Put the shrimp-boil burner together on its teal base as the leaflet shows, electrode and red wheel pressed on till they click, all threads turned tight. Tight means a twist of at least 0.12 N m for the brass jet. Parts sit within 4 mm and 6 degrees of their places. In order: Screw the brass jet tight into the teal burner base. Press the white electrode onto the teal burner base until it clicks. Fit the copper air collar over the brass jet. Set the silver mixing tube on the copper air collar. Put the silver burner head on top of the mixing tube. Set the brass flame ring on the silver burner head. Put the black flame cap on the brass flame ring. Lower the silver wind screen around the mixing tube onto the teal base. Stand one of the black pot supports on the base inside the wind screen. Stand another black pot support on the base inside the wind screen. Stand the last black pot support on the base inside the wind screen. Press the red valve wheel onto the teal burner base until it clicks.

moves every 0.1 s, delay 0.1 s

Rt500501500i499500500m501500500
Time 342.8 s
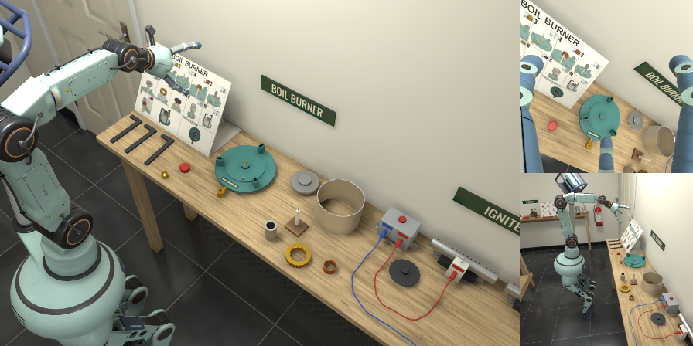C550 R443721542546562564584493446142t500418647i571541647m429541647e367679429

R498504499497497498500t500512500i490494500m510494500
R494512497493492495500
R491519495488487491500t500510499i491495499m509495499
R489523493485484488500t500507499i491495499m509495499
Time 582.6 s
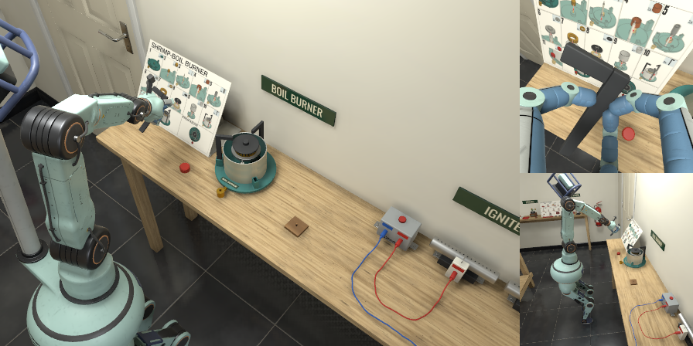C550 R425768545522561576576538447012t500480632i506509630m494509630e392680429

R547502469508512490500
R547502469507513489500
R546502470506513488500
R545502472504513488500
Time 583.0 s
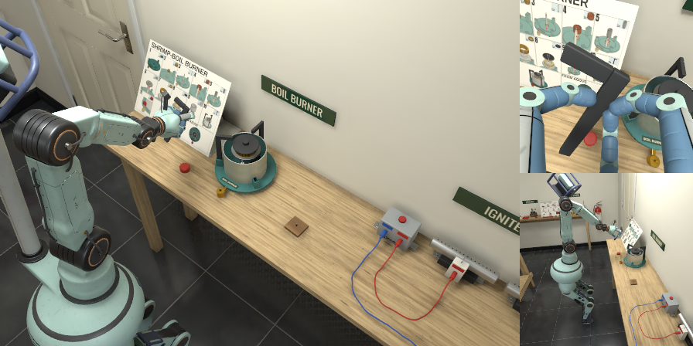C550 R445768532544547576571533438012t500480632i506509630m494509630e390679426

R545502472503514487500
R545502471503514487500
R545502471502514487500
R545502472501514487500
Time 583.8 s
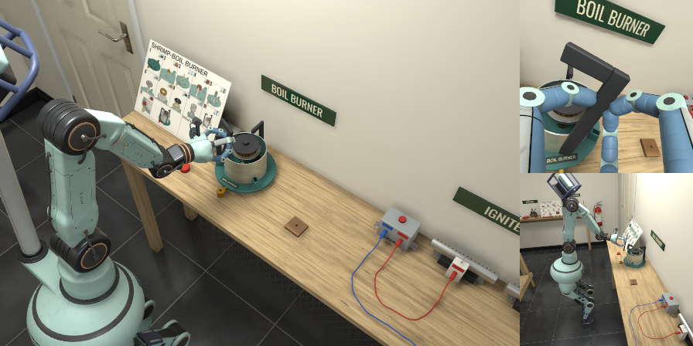C550 R485769507583519552551512415012t500480632i506509629m494509630e401683440

R544515490497511490500
R539523501496509491500
R524528512497505494500
R509529517498502497500
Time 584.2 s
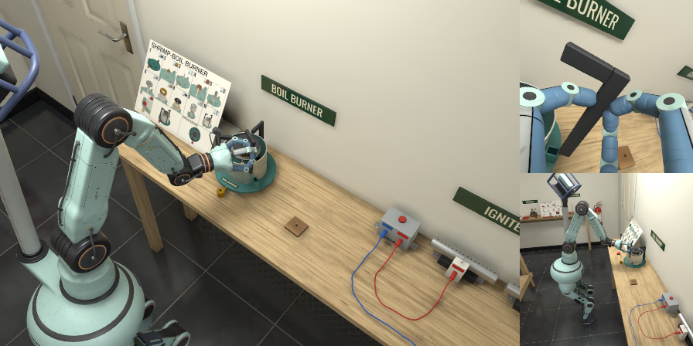C550 R501777505591510540540502409012t500480632i506509629m494509630e416692454

R500522515499500499500
R498513509
R499506504
hold
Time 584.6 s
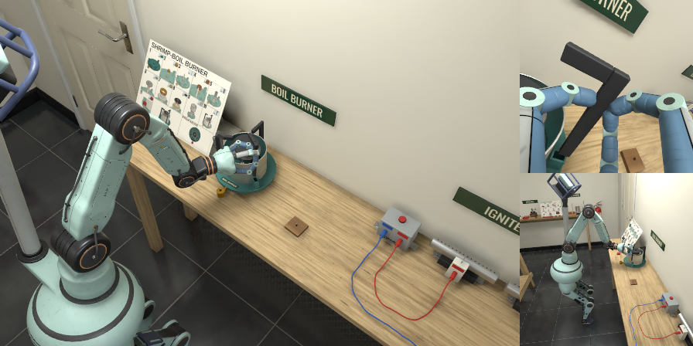C550 R501783509591509540540500408012t500480632i506509629m494509630e420697460

hold
hold
R500506500500500498500
R500511501501499497500
R500513501501499497500
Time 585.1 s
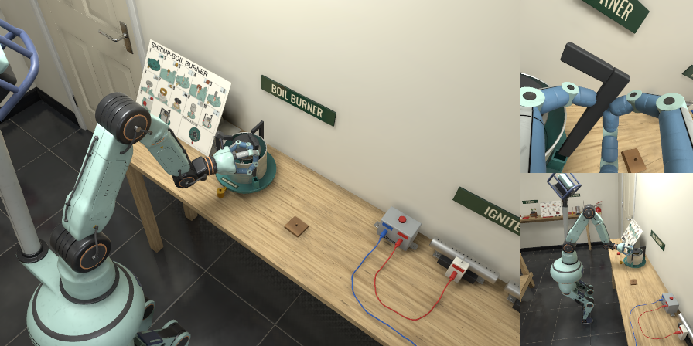C550 R501785509591508540541500409012t500480632i506509629m494509630e423700462

R500509500501500497500
R499505500
hold
hold
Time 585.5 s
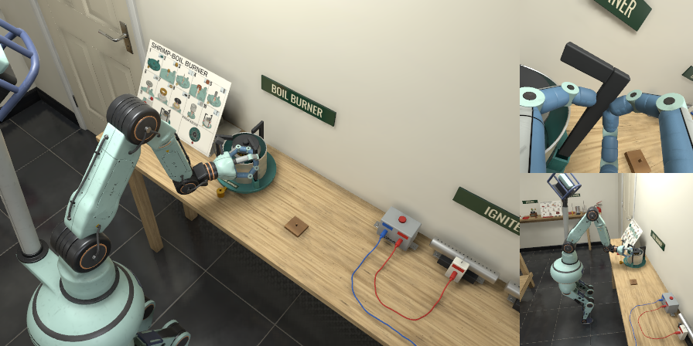C550 R501788510591504541541499409012t500480632i506509629m494509630e425703465

hold
R500500500
R501502500
R501503500
R500504500
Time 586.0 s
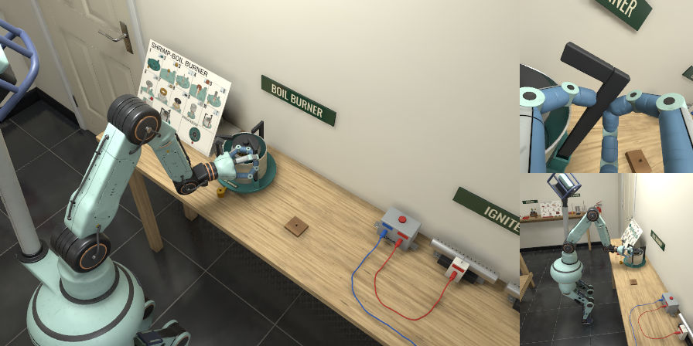C550 R501789510591504541541499409012t500480632i506509629m494509630e425703465

R500505500
R500505500
R500505500
R500505499501499500500
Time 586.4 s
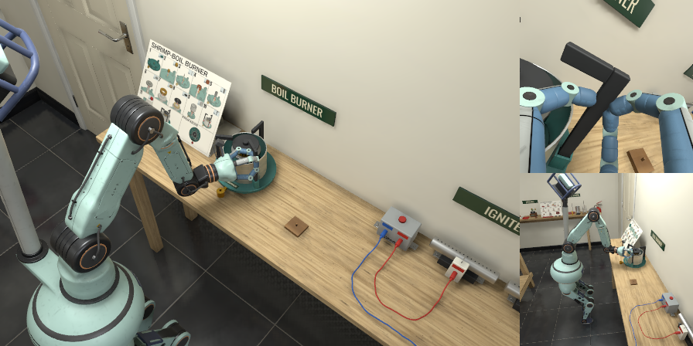C550 R501791510591504541541499409012t500480632i506509629m494509630e427705467

R500505499
R500505499
R500505500501499500500
R500505499
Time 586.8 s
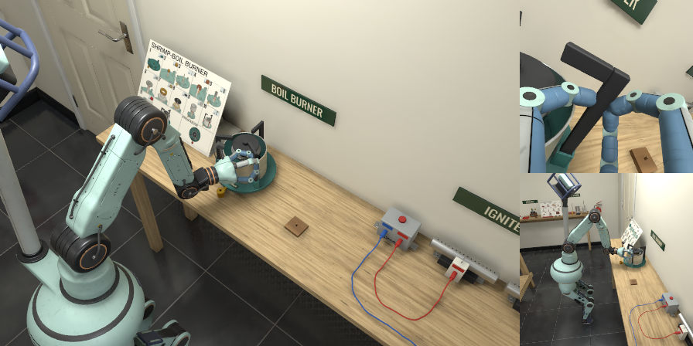C550 R501794510591504542542501409012t500480632i506509629m494509630e428707468

R500504499501499500500
R500504499
R500505499501499500500
R500505499
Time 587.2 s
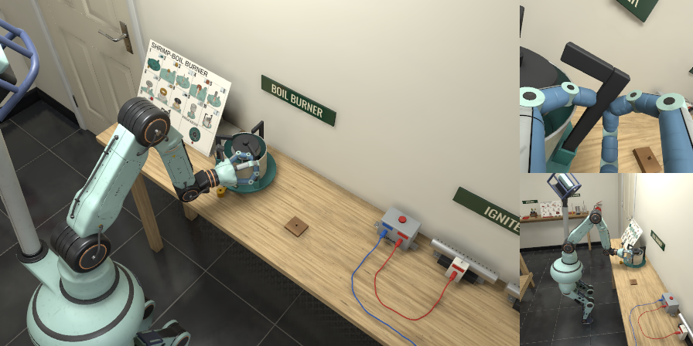C550 R501796509590503543543502410012t500480632i506509629m494509630e430709469

R500505499500499500500
R500505500
R500505500
R500505500
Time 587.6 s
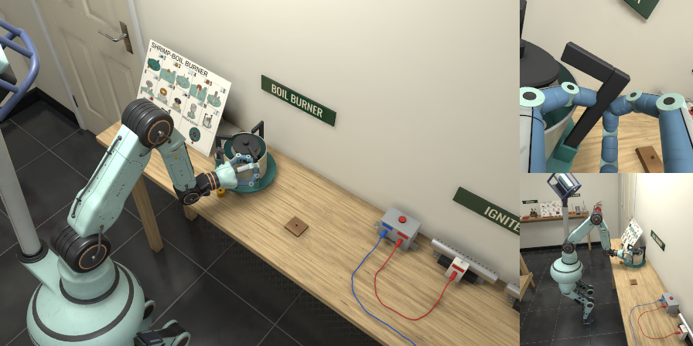C550 R501798509590503544544502410012t500480632i505509629m494509630e432711470

R500503500
hold
R500501500
R500501500500500500500
hold
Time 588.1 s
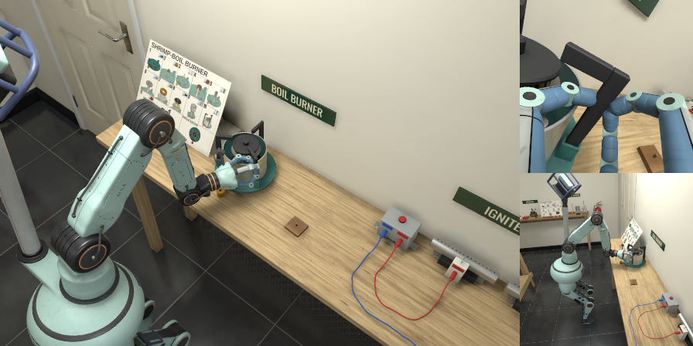C550 R501799509590503544544503410012t500480632i506509629m494509630e432711470

R500500500
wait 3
Rt500516489i486488485m514488485
R500501499t500503498i497497498m503498498
Rt500498500i501501500m499501500
Rt500496500i504502500m496502500
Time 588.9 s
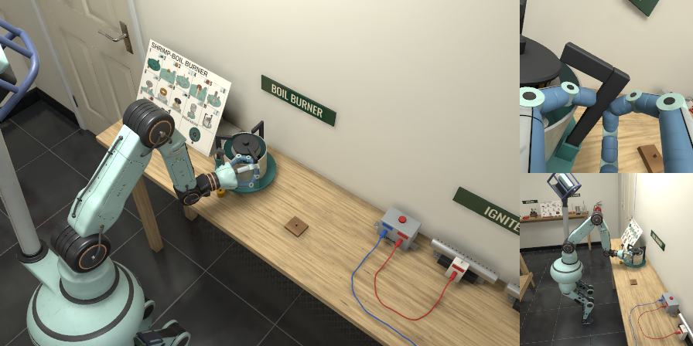C550 R501799509590503544544502410013t500479632i506509630m494509630e432711470

hold
Ri502501500
hold
hold
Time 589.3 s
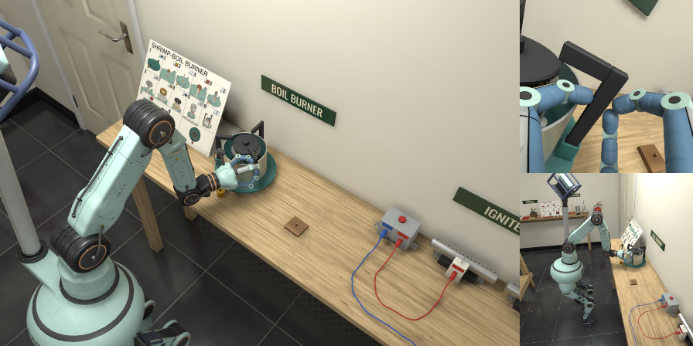C550 R501799509590503544544503410020t500475632i509511630m490511630e432711470

R500501499
Rt500500499
R501501498
hold
hold
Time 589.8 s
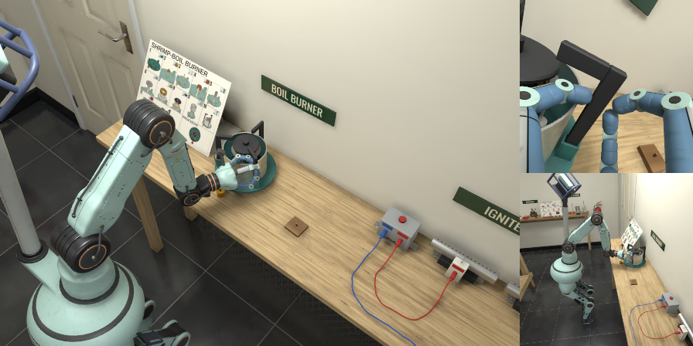C550 R501799509590503544544503410020t500474632i509511630m490511630e432712470

hold
hold
Rt500502500
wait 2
Rt500502499
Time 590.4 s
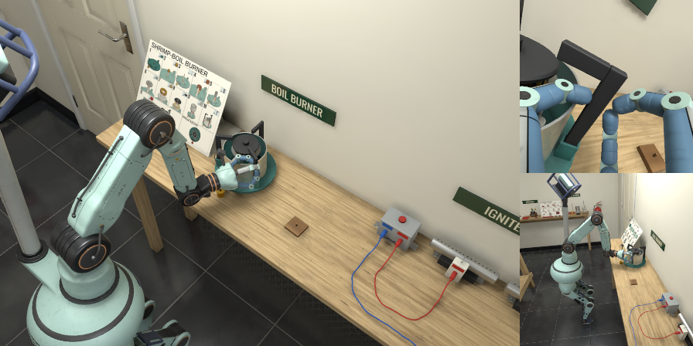C550 R501799509590503544544503410020t500475632i509511630m490511630e432711470

R498500499t500498499i508503501m492503501
R490497495t500498500i510502502m491502502
R483494492498499500500i510501502m491501502
R480488493491497504500i506500502
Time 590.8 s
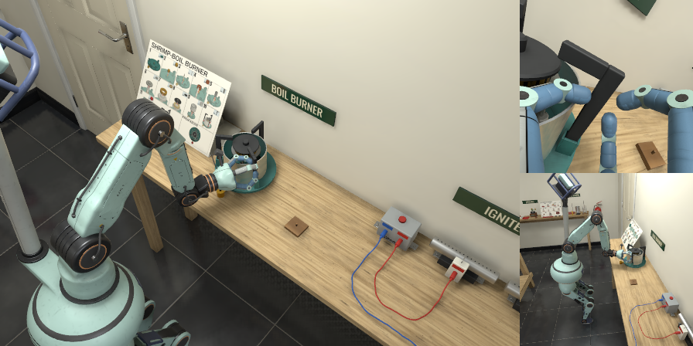C550 R498798507589504544544502410031t500473632i518512631m482513632e430709469

R482484496483495507500t500502501m497500501
R487483500480493508500
R493484505479492507500t500502500i501500500
R498484508478490506500i501500500
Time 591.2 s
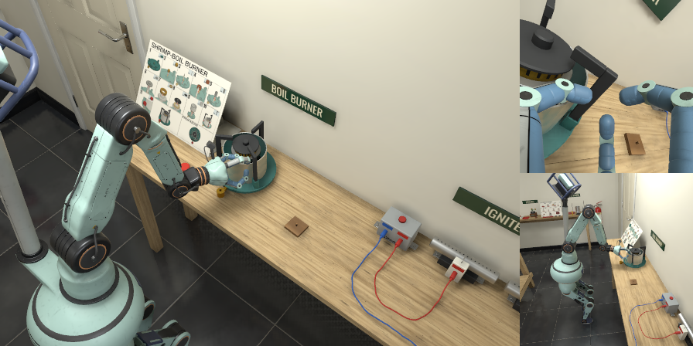C550 R492792507584526548553483417033t500475633i520512632m479512632e417694456

R500484509479489506500
R500486509479488505500
R500487510478486505500
R500488511478485505500
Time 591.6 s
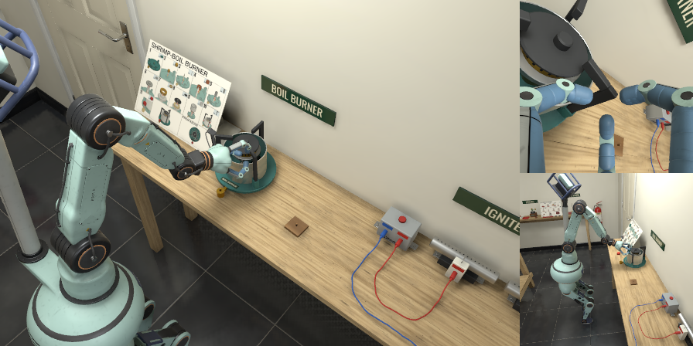C550 R491786511572548551569463437033t500475632i521512632m479512632e408686445

R500488511478484505500
R500490511478483504500
R501492510480483504500
R501494508485487503500
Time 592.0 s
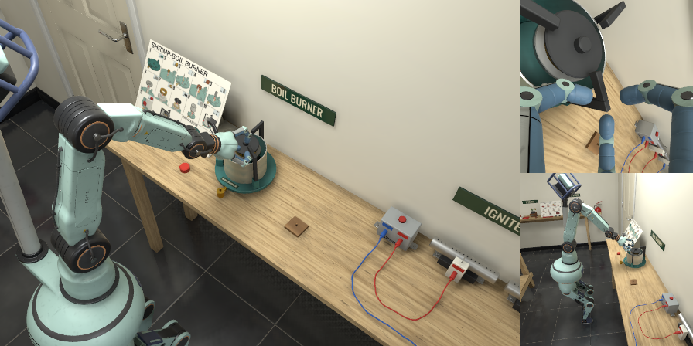C550 R491782516556567548583452470033t500475632i521512632m479512632e405684441

R500496506490491503500
R499498506493492503500
R499498506493492502500
R500498506493492502500
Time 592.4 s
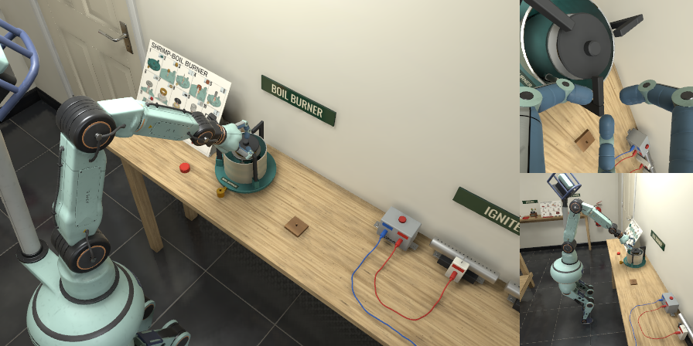C550 R491781518548575545587452488033t500475632i521512632m479512632e406685442

R500497508489489503500
R500496511484484504500
R501496513482481504500
R501498514482479505500
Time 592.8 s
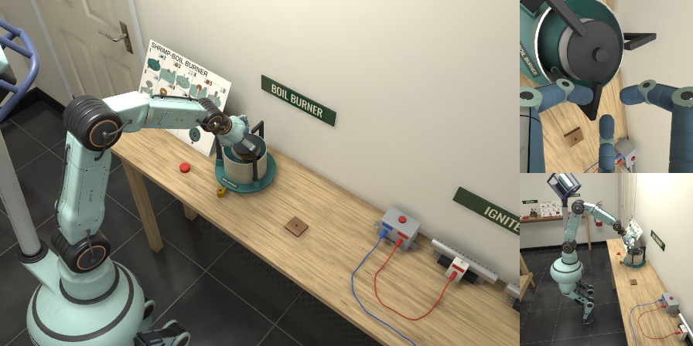C550 R491780522535586537589457517033t500475632i521512632m479512632e411687446

R501500514482479506500
R501501514483479507500
R500503514483479507500
R500506515484479508500
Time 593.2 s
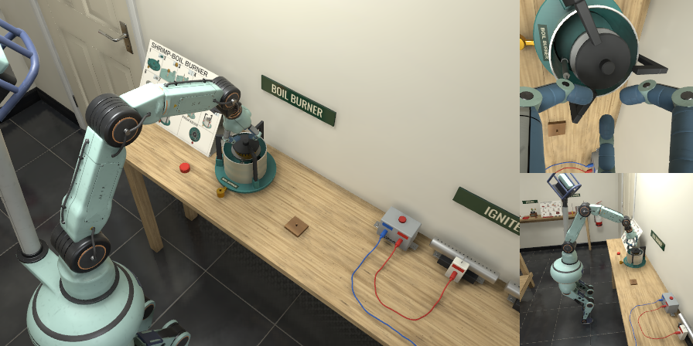C550 R490780528516596521580475554033t500475632i521512632m479512632e420695456

R501509514484479508500
R501511513485479508500
R500513510488484507500
R499513506493492505500
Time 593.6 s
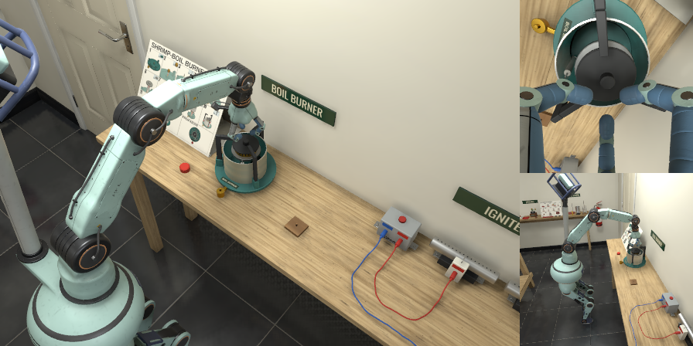C550 R490785533501600502562498578033t500475632i521512632m479512632e430709469

R500509502498497502500
hold
hold
hold
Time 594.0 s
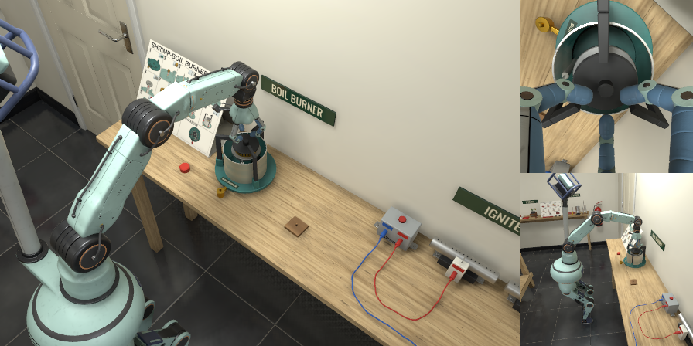C550 R490787533499600500560500580033t500475632i521512632m479512632e431711471

R501506500
R501513499
R501519499
R501520499
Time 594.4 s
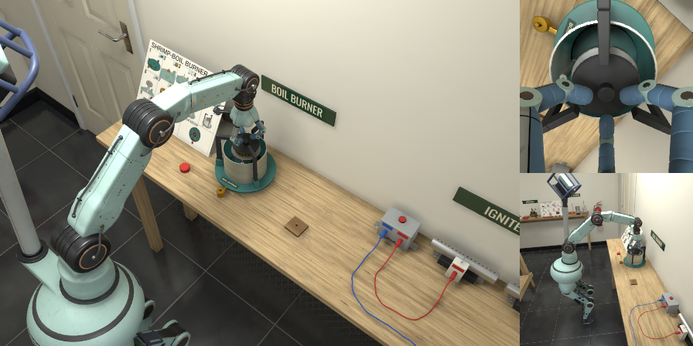C550 R490792533499600500560500580033t500475632i521512632m479512632e432712471

R501516500
R501510500
hold
R500501500
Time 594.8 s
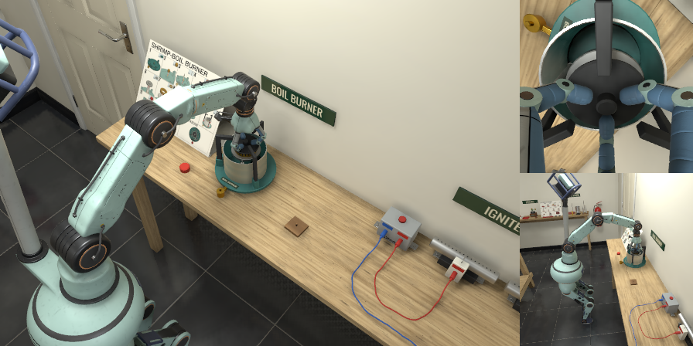C550 R491797533499600500560500580033t500475632i521512632m479512632e433713472

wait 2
Rt500505500i496497500m504497500
hold
Rt500504500i496498500m504497500
Rt500503500i496498500m504497500
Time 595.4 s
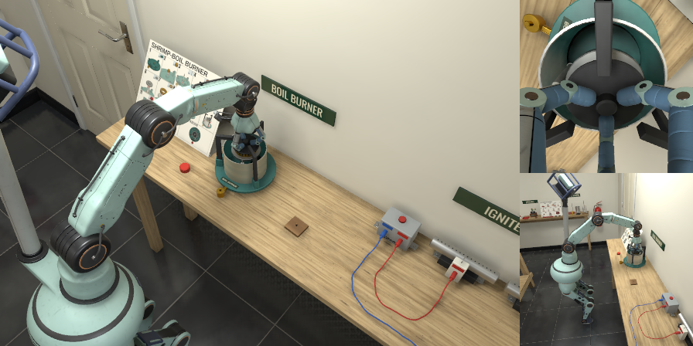C550 R491797533499600500560500580024t500480632i518510633m483510633e433713472

Rt500503500i496498500m504498500
Rt500503500i496498500m504498500
Rt500504500i500500499m500501500
Rt500501498i496498497m504498497
Rt500506495i489494492m511494492
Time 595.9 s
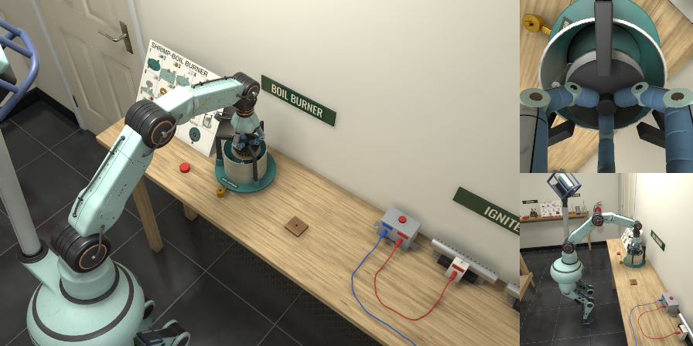C550 R491797533499600500560500580019t500483633i516509633m485509633e433713472

Rt500510493i483490488m517490487
Rt500511493i483490487m517490487
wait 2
R500498500
R500496500
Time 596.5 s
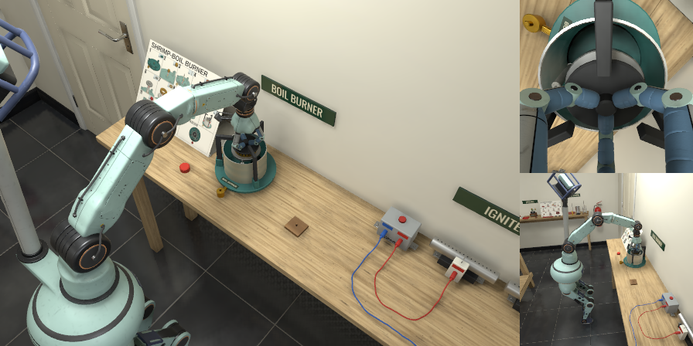C550 R491797533499600500560500580016t500483632i514508632m486507632e433713472

hold
R499498499
hold
R499498499
